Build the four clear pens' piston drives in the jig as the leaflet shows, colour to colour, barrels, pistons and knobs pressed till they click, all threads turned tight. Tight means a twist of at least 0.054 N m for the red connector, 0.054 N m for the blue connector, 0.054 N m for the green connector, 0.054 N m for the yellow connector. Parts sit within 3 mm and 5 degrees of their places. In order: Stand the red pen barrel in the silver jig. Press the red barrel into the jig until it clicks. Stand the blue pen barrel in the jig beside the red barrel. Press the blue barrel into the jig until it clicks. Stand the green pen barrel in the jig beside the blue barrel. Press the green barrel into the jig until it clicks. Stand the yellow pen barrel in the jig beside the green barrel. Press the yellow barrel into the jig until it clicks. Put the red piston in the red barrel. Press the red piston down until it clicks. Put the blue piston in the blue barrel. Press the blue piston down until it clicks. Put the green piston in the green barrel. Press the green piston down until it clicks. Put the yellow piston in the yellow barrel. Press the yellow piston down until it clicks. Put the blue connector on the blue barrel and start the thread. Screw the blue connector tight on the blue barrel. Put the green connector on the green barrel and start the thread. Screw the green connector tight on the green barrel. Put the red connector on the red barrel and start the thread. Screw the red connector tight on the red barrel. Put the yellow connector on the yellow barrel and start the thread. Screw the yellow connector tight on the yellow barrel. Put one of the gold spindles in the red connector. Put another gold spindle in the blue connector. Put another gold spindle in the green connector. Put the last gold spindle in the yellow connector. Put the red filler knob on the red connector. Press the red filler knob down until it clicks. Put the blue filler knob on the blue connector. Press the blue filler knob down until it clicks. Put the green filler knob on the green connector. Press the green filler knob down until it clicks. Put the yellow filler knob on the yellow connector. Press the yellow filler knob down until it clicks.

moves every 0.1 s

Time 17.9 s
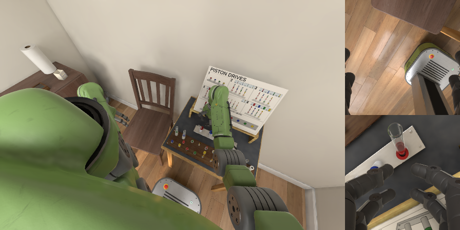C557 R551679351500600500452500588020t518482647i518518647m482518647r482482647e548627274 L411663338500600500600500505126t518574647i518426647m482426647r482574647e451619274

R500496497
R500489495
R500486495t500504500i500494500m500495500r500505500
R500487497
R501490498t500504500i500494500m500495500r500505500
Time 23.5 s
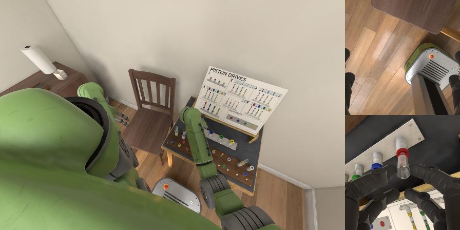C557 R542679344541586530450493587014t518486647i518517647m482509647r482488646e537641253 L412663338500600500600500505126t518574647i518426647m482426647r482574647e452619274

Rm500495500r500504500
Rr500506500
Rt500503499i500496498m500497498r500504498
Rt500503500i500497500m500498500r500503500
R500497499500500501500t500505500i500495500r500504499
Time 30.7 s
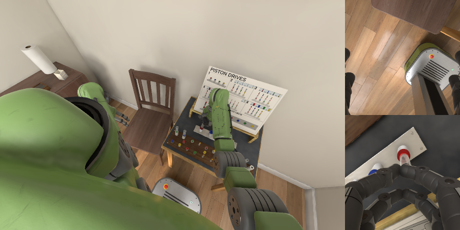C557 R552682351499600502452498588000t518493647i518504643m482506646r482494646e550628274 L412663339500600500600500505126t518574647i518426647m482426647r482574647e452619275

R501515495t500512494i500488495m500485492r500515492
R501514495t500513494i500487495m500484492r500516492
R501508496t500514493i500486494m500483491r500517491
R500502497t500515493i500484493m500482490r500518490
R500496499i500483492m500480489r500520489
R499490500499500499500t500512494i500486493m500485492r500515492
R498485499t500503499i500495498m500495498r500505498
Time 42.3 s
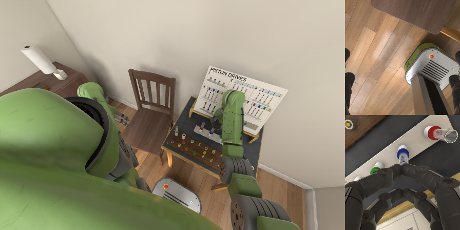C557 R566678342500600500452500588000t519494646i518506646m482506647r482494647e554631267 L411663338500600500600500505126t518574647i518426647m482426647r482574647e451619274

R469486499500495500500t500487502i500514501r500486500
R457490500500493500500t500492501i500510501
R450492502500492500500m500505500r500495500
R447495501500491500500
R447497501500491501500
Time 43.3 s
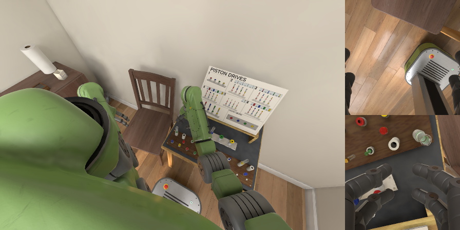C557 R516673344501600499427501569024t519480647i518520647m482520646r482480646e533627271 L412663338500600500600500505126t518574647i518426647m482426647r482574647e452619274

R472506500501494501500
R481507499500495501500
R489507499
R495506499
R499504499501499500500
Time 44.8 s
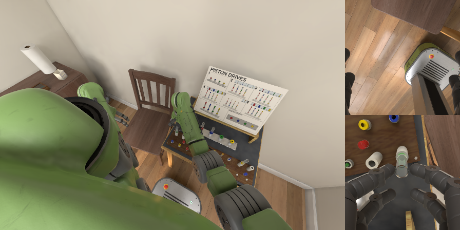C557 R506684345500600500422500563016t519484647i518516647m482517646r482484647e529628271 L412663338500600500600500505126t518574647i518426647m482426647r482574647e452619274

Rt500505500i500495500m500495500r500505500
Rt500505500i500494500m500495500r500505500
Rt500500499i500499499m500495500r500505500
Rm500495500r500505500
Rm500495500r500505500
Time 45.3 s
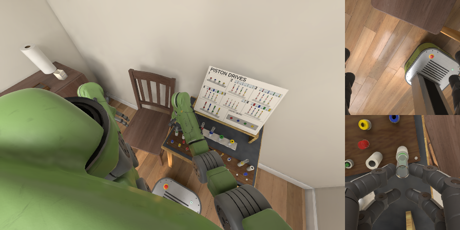C557 R507684345500600500422500563013t519486647i518515647m482510647r482490647e529628271 L412663338500600500600500505126t518574647i518426647m482426647r482574647e452619274

Rm500495500r500505500
Rm500499500r500501500
Rt500505499i500492498m500494497r500506497
Rt500509497i500486495m500488494r500512494
R500498499t500511496i500483493m500485492r500515492
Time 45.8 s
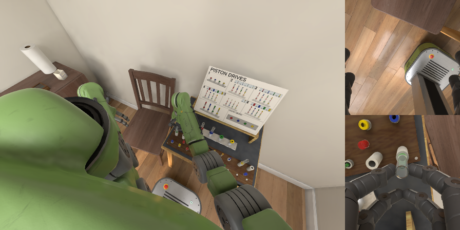C557 R507684345500600500422500563010t519487646i518513646m482506646r482494646e529628271 L412663338500600500600500505126t518574647i518426647m482426647r482574647e452619274

R500493499t500511495
R500485499t500512495i500484493m500485493r500515493
R501475498
R502466498
R508465498
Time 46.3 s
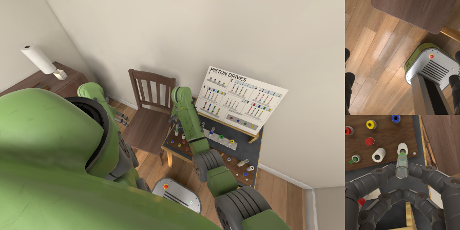C557 R507672345500600501422500563009t519487646i518513646m482506646r482495646e529626272 L412663338500600500600500505126t518574647i518426647m482426647r482574647e452619274

R516468497
R530475495
R542480494
R549487493
R552493492
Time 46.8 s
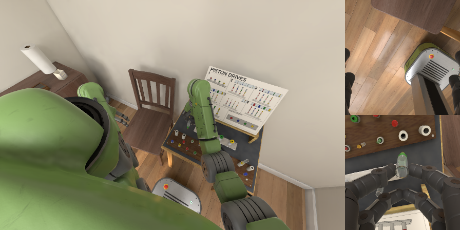C557 R524662343500600501422499563009t519487646i518513646m482506646r482495646e537625271 L412663338500600500600500505126t518574647i518426647m482426647r482574647e452619274

R553498492
R553501492
R552503493
R552505493
R552508492
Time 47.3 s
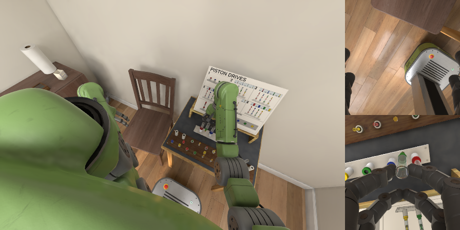C557 R554663339500600500422500563009t519487646i518513646m482506646r482495646e548627267 L412663338500600500600500505126t518574647i518426647m482426647r482574647e451619274

R552509492
R548510493
R542511494
R534511494
R526510495
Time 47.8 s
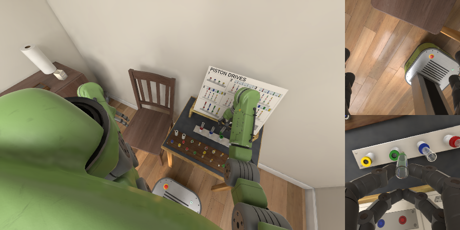C557 R576669337500600500422500563009t519487646i518513646m482506646r482495646e558629265 L411663338500600500600500505126t518574647i518426647m482426647r482574647e451619274

R518509497
R511508497
R505506498
R502504498
hold
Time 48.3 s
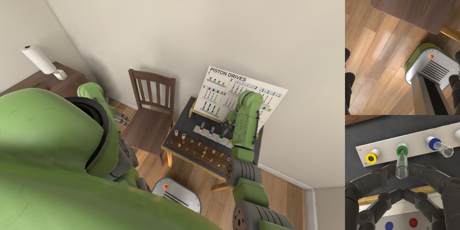C557 R581673336500600500422500563009t519487646i518513646m482506646r482495646e560630264 L411663338500600500600500505126t518574647i518426647m482426647r482574647e451619274

hold
R500500499
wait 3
R501503499
R501507499
R501511499
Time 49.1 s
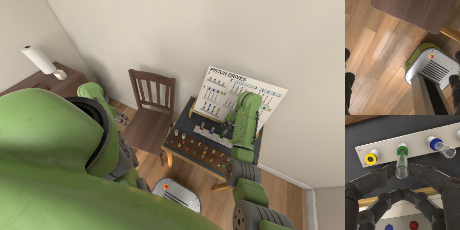C557 R581675336500600500422500563009t519487646i518513646m482506646r482495646e560631264 L411663338500600500600500505126t518574647i518426647m482426647r482574647e451619274

R500512499
R500511499
R500509500
R500508498
R500509496
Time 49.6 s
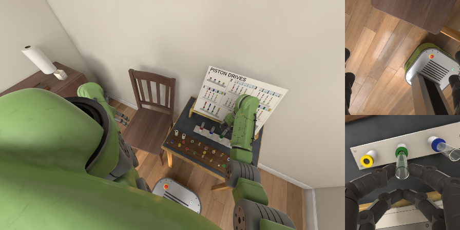C557 R581680337500600500422500563009t519487646i518513646m482506646r482495646e560632264 L411663338500600500600500505126t518574647i518426647m482426647r482574647e452619275

hold
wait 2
R500502498t500506498i500492498m500493497r500508497
R500500499t500499500i500499500m500499500r500501500
R500499499i500501500m500501500r500499500
R501498499t500498500i500501500m500502500r500498500
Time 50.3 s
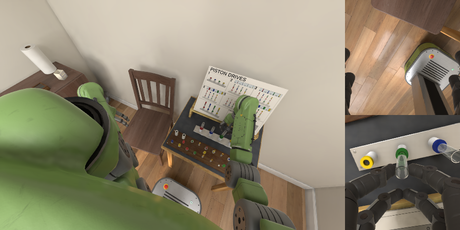C557 R581680337500600500422500563012t519486646i518514646m482507646r482493647e560632264 L411663338500600500600500505126t518574647i518426647m482426647r482574647e451619274

R500494498i500502499m500502499r500498499
R500489498t500498500i500503500m500502500r500498500
R500487498t500495500i500506500m500510500r500490500
R500487498t500502500i500498501m500499501r500502501
R501491497t500505500i500496500m500496500
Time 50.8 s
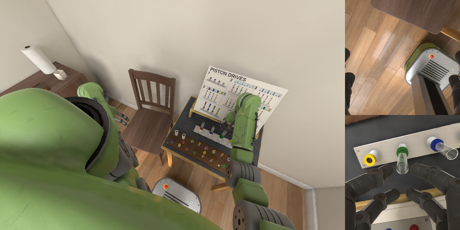C557 R581675336500600500422500563020t519482646i518518646m482513646r482487646e560631264 L411663338500600500600500505126t518574647i518426647m482426647r482574647e451619274

R503495497t500505500i500495500m500496500r500505500
R503499497t500505500i500494500m500495500r500506500
Rt500505500i500495500m500496500
Ri500495500r500503500
R500500499t500505500i500495500
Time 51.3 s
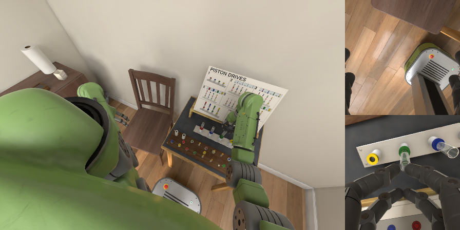C557 R581674335500600500422500563003t519491646i518510647m482507647r482494648e560631264 L411663338500600500600500505126t518574647i518426647m482426647r482574647e451619274

R500503499t500505500i500495500
R500506499t500502500i500497500r500503499
R500508499t500510495i500485492m500482491r500518491
R500510498t500518489i500474484m500471483r500529482
R500511498t500515492i500479488m500474486r500527485
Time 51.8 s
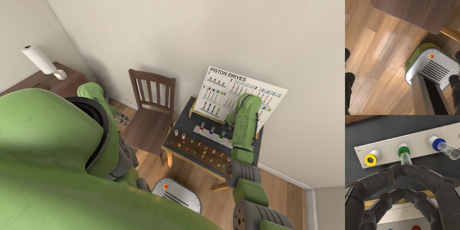C557 R581677336500600500422500563000t519496645i518505645m482505647r482495647e560632264 L411663338500600500600500505126t518574647i518426647m482426647r482574647e451619275

R501513497t500508496i500486493m500481491r500520490
R501516496t500501501i500491497m500488495r500514495
R501518495t500500501i500492497m500489495r500512495
R500520495
R501515497m500489495
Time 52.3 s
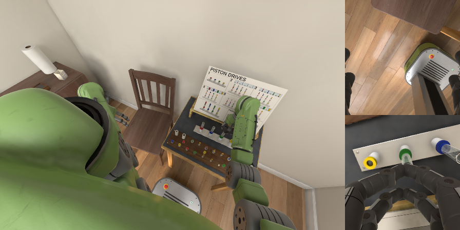C557 R582680336500600500422500563000t519498644i518506646m482506647r482495648e561633264 L412663339500600500600500505126t518574647i518426647m482426647r482574647e452619275

R500513497
R499516496
R499517495
R499518495
hold
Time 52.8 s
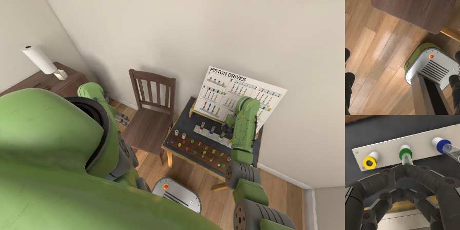C557 R583681337500600501422499563000t519499642i518506645m482506647r482495648e561633264 L412663339500600501600500505126t518574647i518426647m482426647r482574647e452619276

R499518496
hold
hold
R499512497
R498505498
R498498499
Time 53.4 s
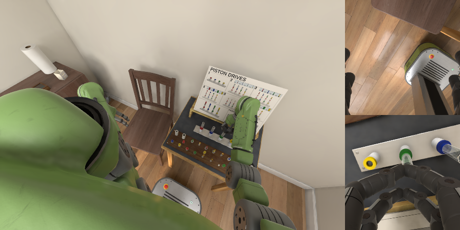C557 R582681336500600500422500563000t519498643i518506646m482506647r482495648e561633264 L412663338500600500600500505126t518574647i518426647m482426647r482574647e452619275

R498493500500500500500i500493497
R499488498t500497501i500498499m500495497r500506496
R502485494t500490501i500507500m500506498r500494498
R507485483t500485502i500513501m500513500r500486499
R513486472i500513501m500513500r500486500
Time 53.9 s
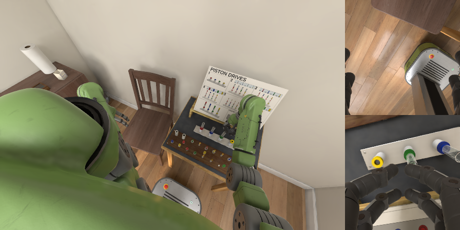C557 R583674331500600500422500563012t519485646i518513646m482513646r482488646e560632261 L411663338500600500600500505126t518574647i518426647m482426647r482574647e451619274

R519489462t500492501
R523493456r500495500
R524497452
R523500452
R521503456
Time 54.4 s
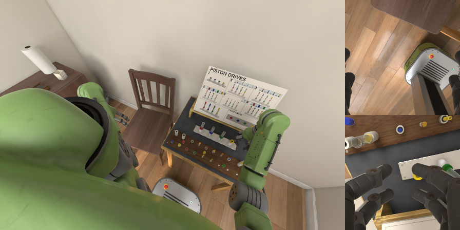C557 R595672308500600501422499563023t519480647i518520647m482520647r482480647e561635246 L411663338500600500600500505126t518574647i518426647m482426647r482574647e451619275

R519505461
R516507468
R513508475
R508509483
R505509490
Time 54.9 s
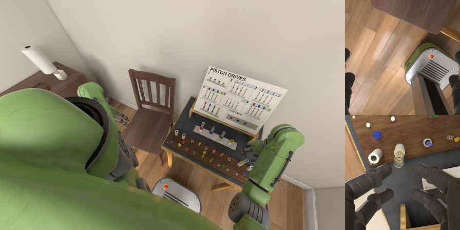C557 R602676295500600500422499563024t519480647i518520647m482520647r482480647e560638236 L411663338500600500600500505126t518574647i518426647m482426647r482574647e451619275

R502507495
R500505498
R500502499e496488495
hold
hold
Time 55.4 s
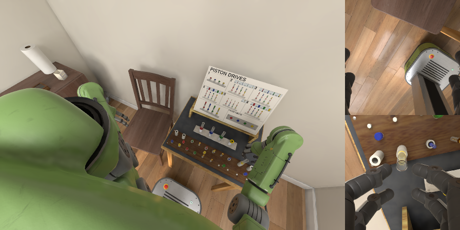C557 R602678294500600500422500563024t519480647i518520647m482520647r482480647e559639235 L411663338500600500600500505126t518574647i518426647m482426647r482574647e451619275

R501508499
R501515499
R500513499
R500508499t500504500i500496500m500497500r500503500
R500504499t500506500i500494500m500495500r500505500
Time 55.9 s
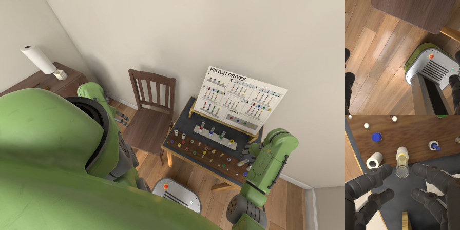C557 R602683294500600500422500563023t519481647i518519647m482520647r482480647e559641235 L411663338500600500600500505126t518574647i518426647m482426647r482574647e451619275

R500502499m500495500
Rt500506500i500494500m500495500r500505500
Rt500506500i500494500m500495500r500505500
R500500499t500501500i500499500m500495500r500505500
Ri500499499m500494500r500505500
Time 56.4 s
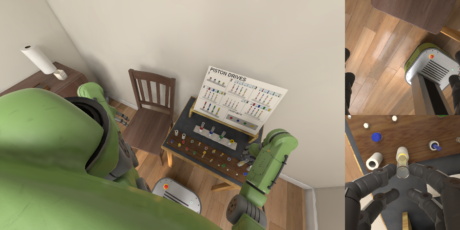C557 R602684294500600500422500563012t519486648i518515648m482512647r482488647e559642235 L411663338500600500600500505126t518574647i518426647m482426647r482574647e451619275

Rm500494500r500505500
Rm500494500r500505500
Rm500495500r500505500
Rt500505498i500494498m500496498r500504498
Rt500510496i500487495m500490494r500509495
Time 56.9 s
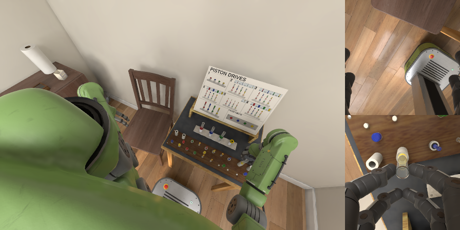C557 R602684294500600500422500563012t519486647i518515647m482506647r482493647e559642235 L411663338500600500600500505126t518574647i518426647m482426647r482574647e451619275

Rt500513494i500481492m500485491r500515491
Rm500485492
Rt500512495
hold
R499500499
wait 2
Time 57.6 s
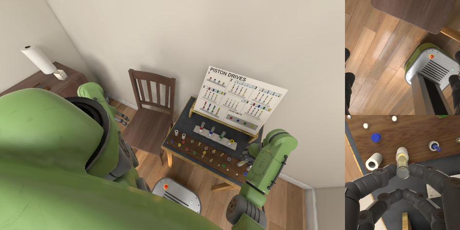C557 R602684294500600500422500563009t519488646i518514647m482505646r482494645e559642234 L411663338500600500600500505126t518574647i518426647m482426647r482574647e451619275

hold
R500493499
R500484499
R500473500
R500466501
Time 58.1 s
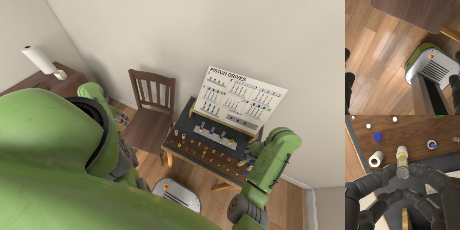C557 R602678294500600500422500563009t519488646i518514647m482505646r482494645e559639235 L411663338500600500600500505126t518574647i518426647m482426647r482574647e451619275

R498466509
R496472519
R494481534
R492490546
R491499550
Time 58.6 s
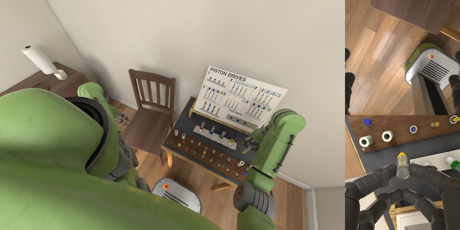C557 R600665306500600500422500563009t519488646i518514647m482505646r482494645e564630247 L412663338500600500600500505126t518574647i518426647m482426647r482574647e451619275

R492506547
R493510538
R494511528
R496511517
R498510509
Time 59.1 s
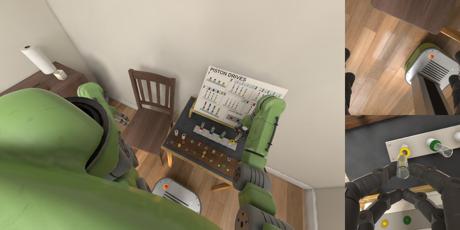C557 R596670326500600499422500563009t519488646i518514647m482505646r482494645e566630260 L411663338500600500600500505126t518574647i518426647m482426647r482574647e451619274

R499508504
R500506501
R501503499
Re497486495
Re497485495
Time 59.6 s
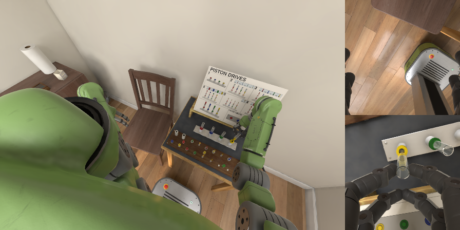C557 R596673328500600500422500563009t519488646i518514647m482505646r482494645e566631261 L411663338500600500600500505126t518574647i518426647m482426647r482574647e451619274

hold
hold
R500503499
R500507499
R500511498
R500512498
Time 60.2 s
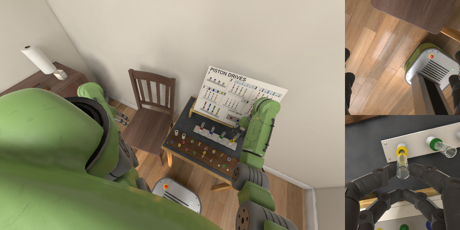C557 R596676328500600500422500563009t519488646i518514647m482505646r482494645e566632260 L411663338500600500600500505126t518574647i518426647m482426647r482574647e451619274

R500511498
R500509499
R500509497
R500508497
R500505497
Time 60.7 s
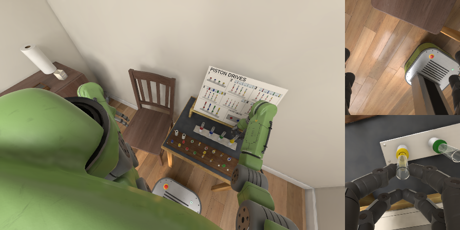C557 R596680328500600500422500563009t519488646i518513646m482505646r482494645e566634260 L411663338500600500600500505126t518574647i518426647m482426647r482574647e451619275

hold
hold
hold
R500502499t500506498i500490497m500493497r500507497
R500500499t500500501i500499500m500499500r500501500
R500499499t500499500i500501500m500501500r500499500
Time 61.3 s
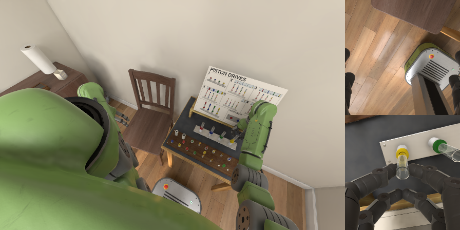C557 R596680328500600500422500563010t519487647i518514647m482505646r482493646e566634260 L411663338500600500600500505126t518574647i518426647m482426647r482574647e451619275

R500498499t500499500i500502500m500502500r500499500
R500494499t500498499i500502499m500502499r500498499
R499490498t500497499i500502499m500503499r500498499
R499487498t500494499i500506499m500510500r500491500
R500488498t500503500i500498500m500499501r500500501
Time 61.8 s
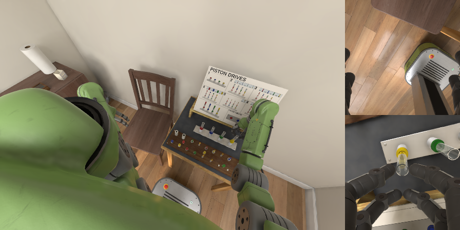C557 R596677328500600500422500563016t519484646i518516646m482508645r482491645e565633260 L411663338500600500600500505126t518574647i518426647m482426647r482574647e451619274

R502491498t500504500m500498501
R503496497t500504501i500497501m500497501r500503501
R502498497t500505500i500496500m500495500r500504500
R501499498t500505500i500496500m500495500r500504500
Rt500506500i500495500r500505500
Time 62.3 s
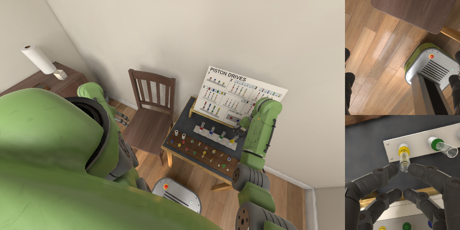C557 R597674327500600500422500563008t519489647i518514646m482507647r482492646e566632260 L411663338500600500600500505126t518574647i518426647m482426647r482574647e451619274

R500501499t500505500i500495500r500504500
R500504499t500505500i500495500
R500506499i500495500
R500508499i500496500
R500511498i500497501
